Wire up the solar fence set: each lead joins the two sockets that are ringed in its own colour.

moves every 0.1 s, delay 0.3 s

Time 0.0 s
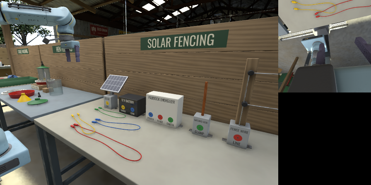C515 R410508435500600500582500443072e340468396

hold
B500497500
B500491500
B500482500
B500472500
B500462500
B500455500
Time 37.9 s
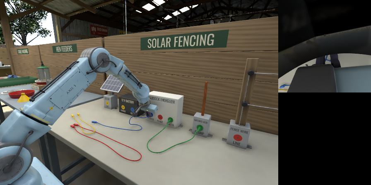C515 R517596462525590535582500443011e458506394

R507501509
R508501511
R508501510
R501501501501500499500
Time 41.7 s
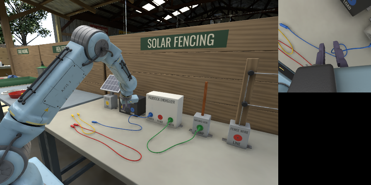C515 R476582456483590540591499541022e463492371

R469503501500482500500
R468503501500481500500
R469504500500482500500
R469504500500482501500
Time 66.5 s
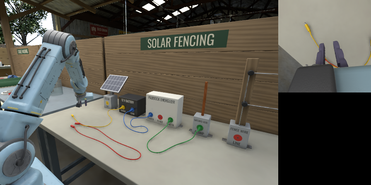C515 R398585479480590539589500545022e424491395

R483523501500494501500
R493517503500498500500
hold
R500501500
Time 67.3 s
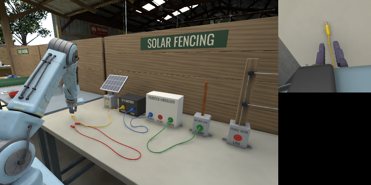C515 R382595477472590534577500564022e421498403

R489518516
R489522516500501500500
R492521511
R497519505
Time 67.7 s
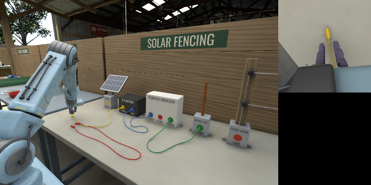C515 R380599480472590534577500564022e420500405

R500511500
R500504499
hold
hold
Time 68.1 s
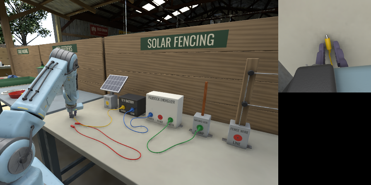C515 R377607484472590534578500563022e416507411

R500501499499500500478
hold
hold
hold
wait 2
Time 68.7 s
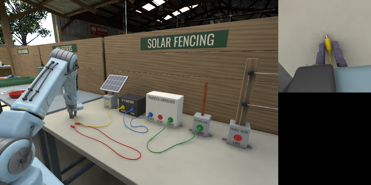C515 R377607484473590534578500563017e416507412

R500498500500501501500
R501489501500503501500
R505479504500507500500
R510474507499513501500
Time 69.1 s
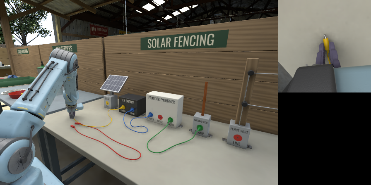C515 R377607484473590534578500563011e416507411

R515475509499516501500
R520478511499518501500
R522480513499518502500
R524484514499518502500
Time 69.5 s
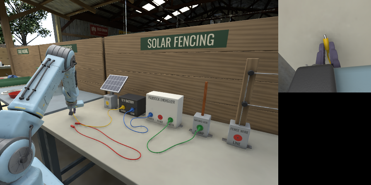C515 R379600486475590536584501554011e414503408

R525487514499518501500
R525488515500518501500
R526488515500518502500
R527490515500518502500
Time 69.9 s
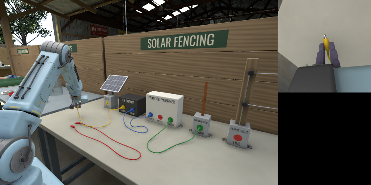C515 R389591491483590540595505529011e412499405

R527492515500518501500
R527494516500517501500
R527496516500518502500
R527499517501518502500
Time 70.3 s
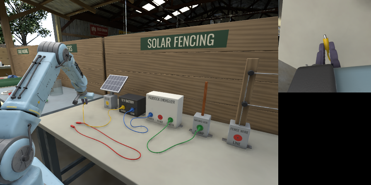C515 R400586498492590543600507502011e410500405

R525504517501518502500
R522512518501518502500
R519517518501518501500
R517520518501518501500
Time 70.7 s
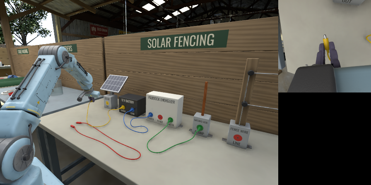C515 R411584505502590544597510476011e408504409

R514519517501515501500
R513517517500509501500
R511513515500504500500
R507507508
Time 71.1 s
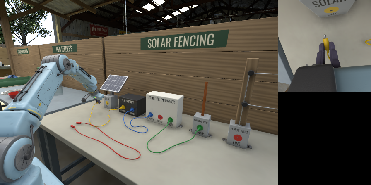C515 R420591513511589544586513451011e405514416

R502502502
hold
hold
R500500500
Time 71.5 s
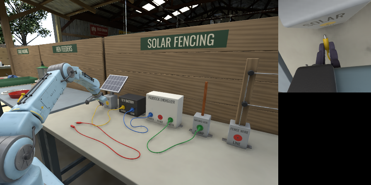C515 R424596519515589543581513444011e406523422

R502499500
R505499500
R506499500
R506499500500499501500
R505499500
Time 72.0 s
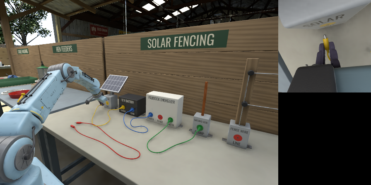C515 R425596519515589543582514444011e406523422

R506499501499500500500
R504500503
R503500504500500500500
R503500504
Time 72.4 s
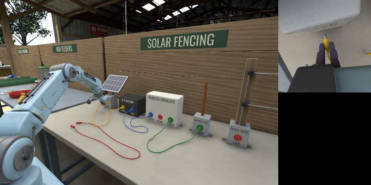C515 R427596519514589543582514444011e408523421

R503500504
R504500505
R504500505
R504500506
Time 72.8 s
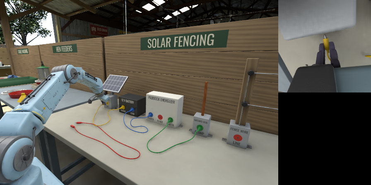C515 R429596520514590542582514444011e410525422

R505500506
R505500507
R507500509
R507500510
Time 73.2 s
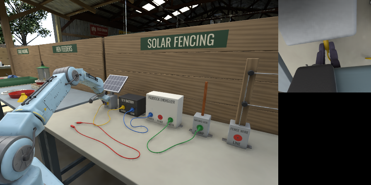C515 R430596522514590542582514444011e411527424

R507500509
R507500509
R506500508
R504499506
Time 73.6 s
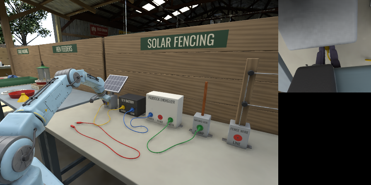C515 R431596523513590541581514444011e412530425

R503499503
R502499502
R502499501
hold
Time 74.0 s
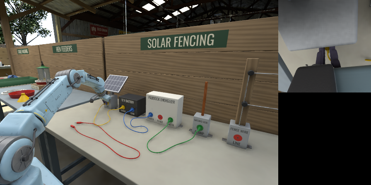C515 R431596523513591540581514444011e412530425

hold
R500500500500500500500
hold
hold
